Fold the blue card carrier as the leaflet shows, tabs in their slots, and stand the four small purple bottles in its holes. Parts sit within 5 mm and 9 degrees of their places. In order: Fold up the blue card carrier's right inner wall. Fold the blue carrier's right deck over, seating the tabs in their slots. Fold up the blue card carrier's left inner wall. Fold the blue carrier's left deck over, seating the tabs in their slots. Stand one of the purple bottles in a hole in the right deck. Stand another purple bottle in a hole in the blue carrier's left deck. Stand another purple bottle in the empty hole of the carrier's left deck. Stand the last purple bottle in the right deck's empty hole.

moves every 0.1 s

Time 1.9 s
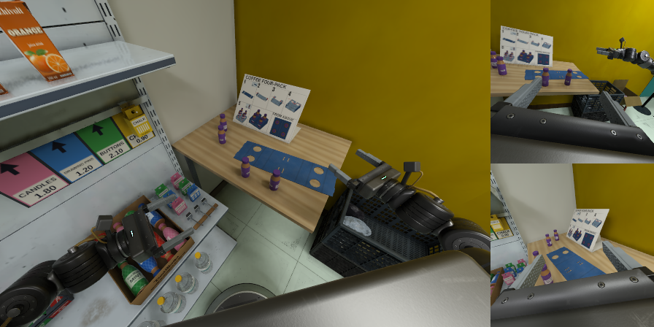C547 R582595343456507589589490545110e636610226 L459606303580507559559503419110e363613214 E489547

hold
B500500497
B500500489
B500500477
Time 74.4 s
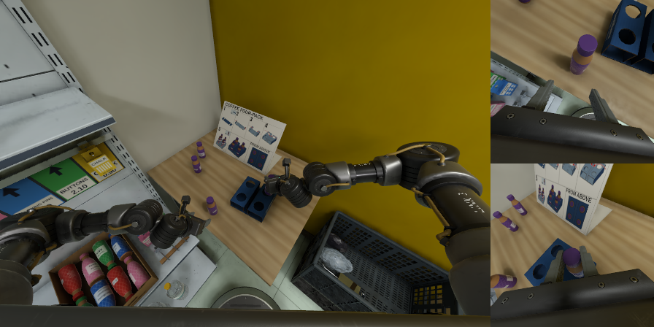C547 R529642361478562576596500528028e609573316 L455665327518581555593504463069e374602289 E501547

R495506509
R496511508
R498514503
R500519500
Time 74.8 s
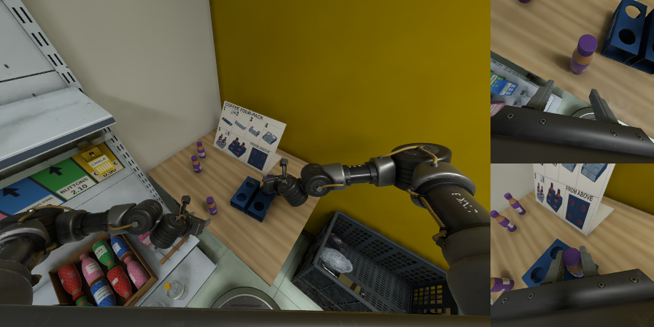C547 R527646364478562575596500528028e607575316 L455665327518581555593504463069e374602289 E501547

R501522499
R502526499
R501527499
R501522499
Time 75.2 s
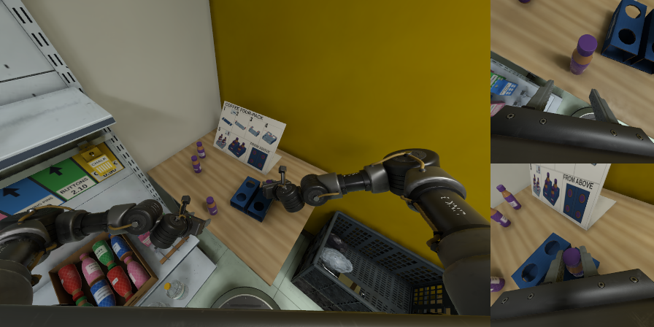C547 R528655364478562575596500528028e605580316 L455665327518581555593504463069e374602289 E501547

R500514500500500500529
R500506499
hold
hold
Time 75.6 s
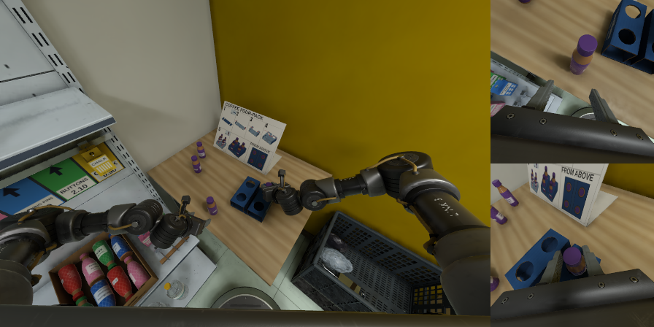C547 R528659364478562575596500528045e604582316 L455665327518581555593504463069e374602289 E501547

hold
hold
R500499499
R502494494
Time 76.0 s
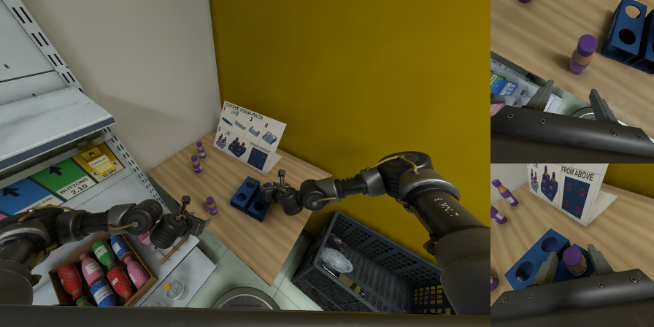C547 R528659364478562575596500528057e604582315 L455665327518581555593504463069e374602289 E501547

R504487488
R506480481
R507475476e515487497
R507477478
